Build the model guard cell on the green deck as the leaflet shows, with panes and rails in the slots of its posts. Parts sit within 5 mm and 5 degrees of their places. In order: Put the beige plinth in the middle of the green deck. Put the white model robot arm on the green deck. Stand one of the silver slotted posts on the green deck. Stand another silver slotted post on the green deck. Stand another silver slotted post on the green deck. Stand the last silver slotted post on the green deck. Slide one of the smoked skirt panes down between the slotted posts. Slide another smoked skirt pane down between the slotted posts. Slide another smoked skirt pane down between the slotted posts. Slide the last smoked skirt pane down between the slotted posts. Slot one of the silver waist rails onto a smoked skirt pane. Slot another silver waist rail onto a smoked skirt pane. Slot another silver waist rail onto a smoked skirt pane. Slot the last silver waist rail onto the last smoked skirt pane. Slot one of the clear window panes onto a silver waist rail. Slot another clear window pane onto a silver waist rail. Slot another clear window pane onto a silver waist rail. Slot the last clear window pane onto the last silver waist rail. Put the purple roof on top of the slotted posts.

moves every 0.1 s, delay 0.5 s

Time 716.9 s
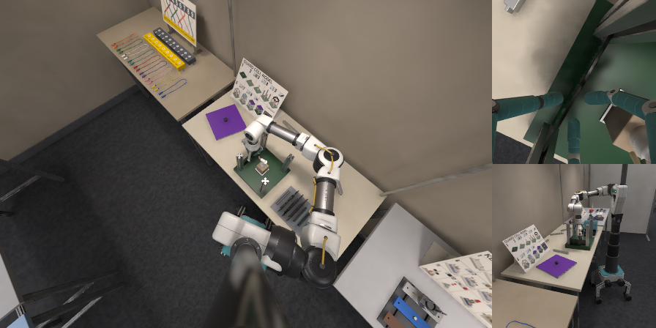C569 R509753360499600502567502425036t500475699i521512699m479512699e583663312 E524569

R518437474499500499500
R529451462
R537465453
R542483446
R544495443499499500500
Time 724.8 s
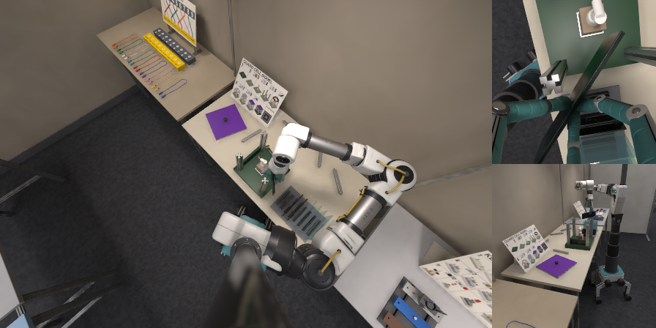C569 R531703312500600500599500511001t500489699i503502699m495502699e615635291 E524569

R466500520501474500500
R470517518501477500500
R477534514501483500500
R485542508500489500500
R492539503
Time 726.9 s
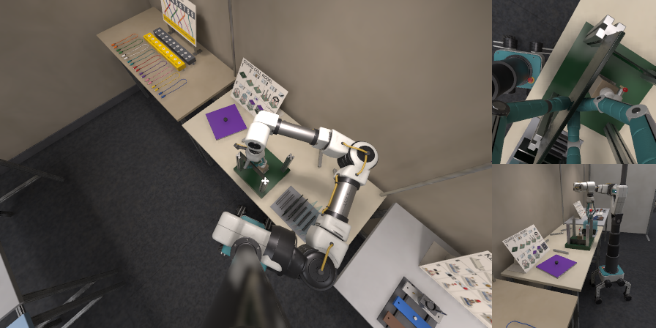C569 R510709326499600502572499569001t500489699i503502699m495502699e597641306 E524569

hold
hold
R498509500
R498520500499500500500
R498535500
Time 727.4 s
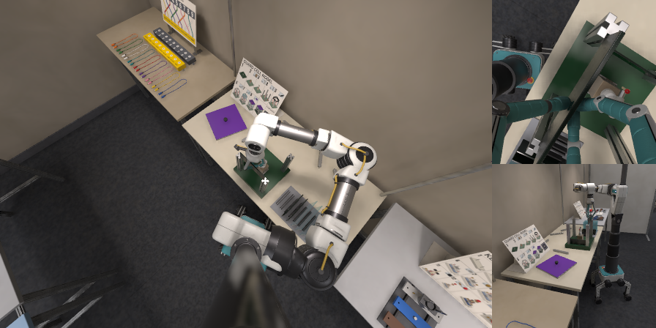C569 R510712326499600502572499569001t500489699i503502699m495502699e597643306 E524569

R498546500
R499555500
R499561499
R499564499
R498566499
R498564499
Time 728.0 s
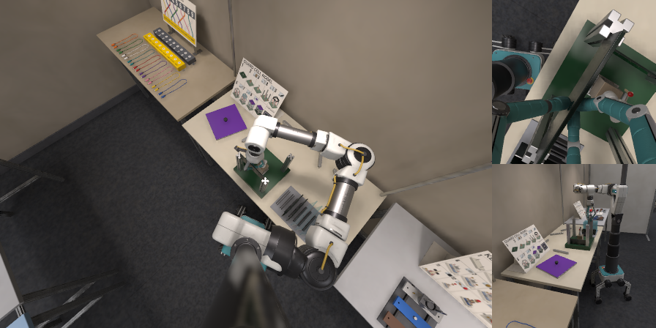C569 R510721327499600501572500569001t500489699i503502699m495502699e597648307 E524569

R499561499
R499552499
R499542499
R498531499
R498522500
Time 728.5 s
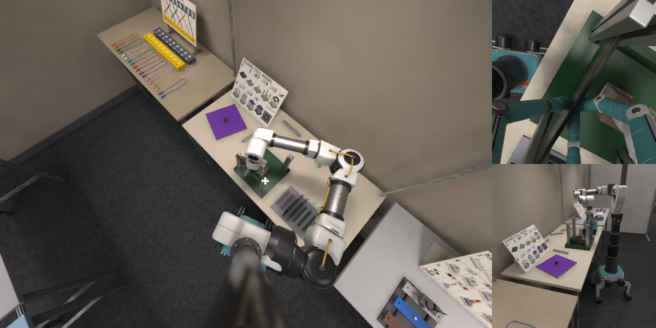C569 R510746327499600501572500569001t500489699i503502699m495502699e596662306 E524569

R499513499
hold
Ri483490492
hold
R499501500t500512496
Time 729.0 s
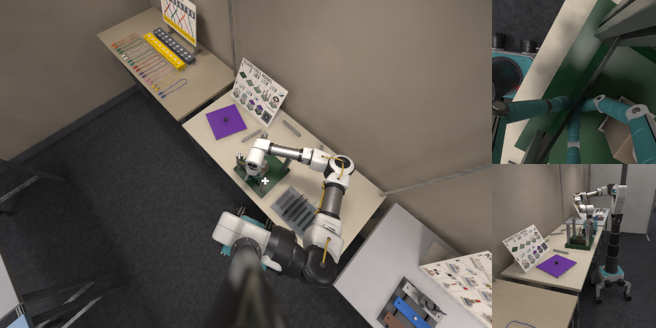C569 R510763327499600501572500569001t500489699i503502699m495502699e595671305 E524569

hold
Rt500506498i491495496m508495496
R499500500t500501500i500500501m501500500
R499497500t500499500i501500500m499500500
R499494499t500498500i502501500m499501500
R499488499m498501499
R499481499t500498500i502501500m498501500
R498477500t500491500i511506500m490505500
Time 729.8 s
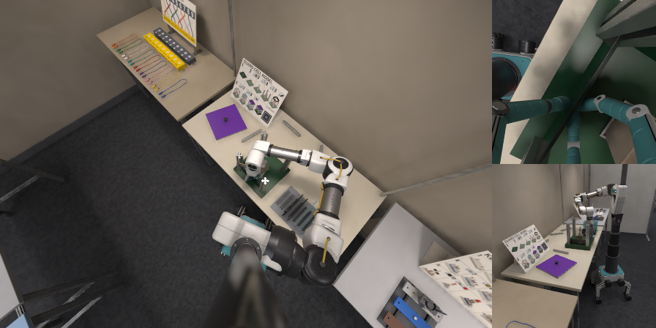C569 R510764327498600501572500569003t500488699i504503700m494503699e595672305 E524569

R498478500t500490501i511506500m490506501
R499483499t500494501i509505500
R499489499t500500501
Rt500503500
Rt500502500
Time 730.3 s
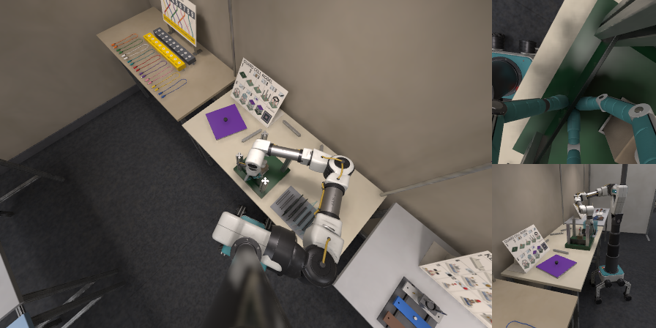C569 R510760327498600501572500569012t500484699i508505700m490505699e595669306 E524569

hold
hold
R499489500t500495500i505502500m495503500
R499477500t500490500i509505500m491505500e503485501
R499461500e503475502
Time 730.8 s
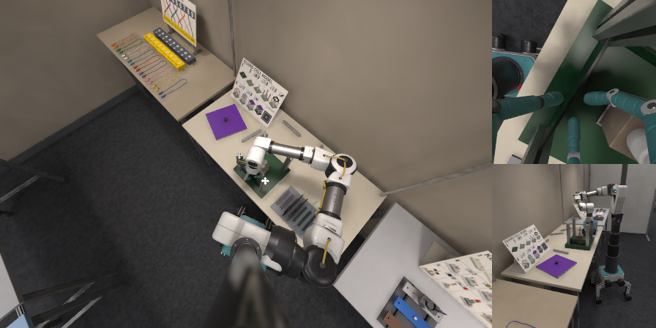C569 R510755327498600501572500569027t500480700i517510700m483510700e596667306 E524569

R499449499
R498438499
R498431499
R500428499
R502428499500502500500
R510431498500506500500
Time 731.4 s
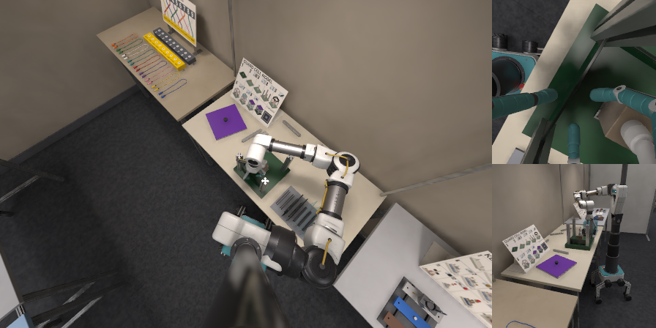C569 R510744327498600502572500569047t500470700i526515700m474515700e596661306 E524569

R518437496499511500500
R529455493499517500500
R536475492499521500500
R541496491499523499500
R543511491499524499500
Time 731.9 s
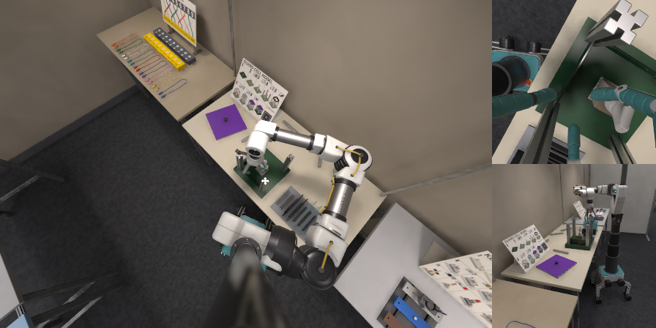C569 R512716326498600502574500567048t500470700i526515700m474515700e599646306 E524569

R543520490499525499500
R542525489499525500500
R540527487499525500500
R538528485499525499500
R536529482499525499500e531514466
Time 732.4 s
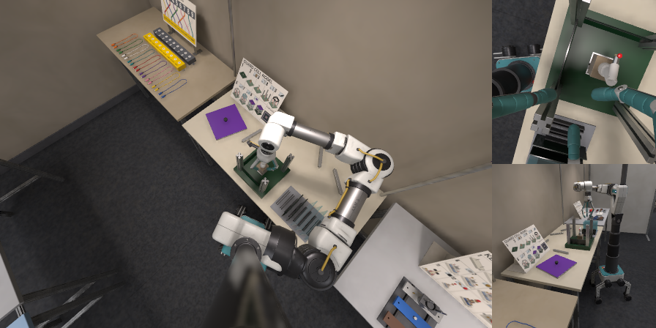C569 R525709324498600502589501546048t500470700i526515700m474515700e610641297 E524569

R534528480500525499500e530513465
R533528477500525499500e529512462
R532528475500525499500
R530528472499525500500
R528528470499525500500
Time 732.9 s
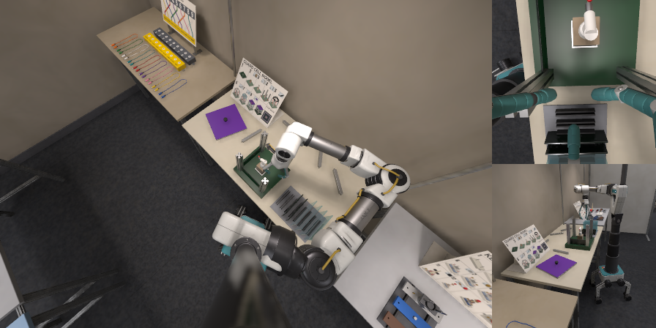C569 R541720319499600501599501513048t500470700i526515700m474515700e623647285 E524569

R526528467499525500500
R525528465500525499500
R523529463500525499500
R522529462500524499500
R521533460499524499500
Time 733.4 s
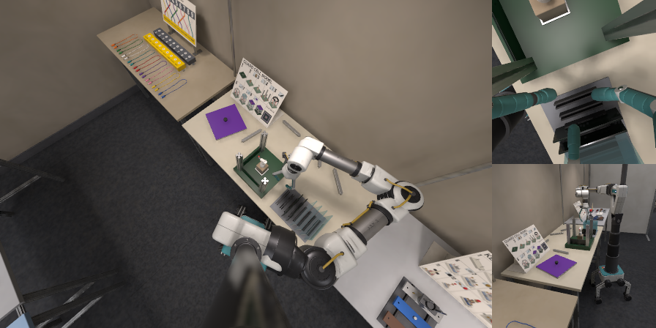C569 R554731309499600501598501478048t500470700i526515700m474515700e634653270 E524569

R521536460499524499500
R518540464499522500500e511514453
R515541470500519500500e508513459
R510537479500513500500
R505530487500508499500
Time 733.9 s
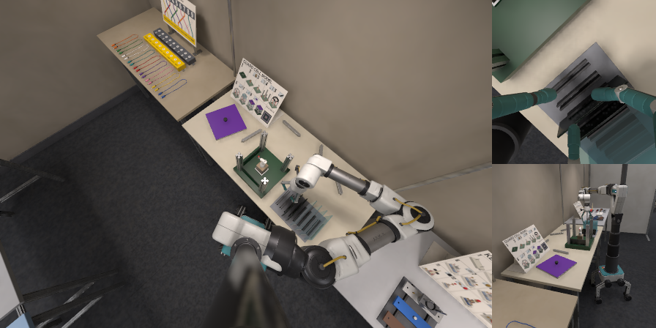C569 R564743295500600500584500447048t500470700i526515700m474515700e641659253 E524569

R502518494
hold
hold
hold
hold
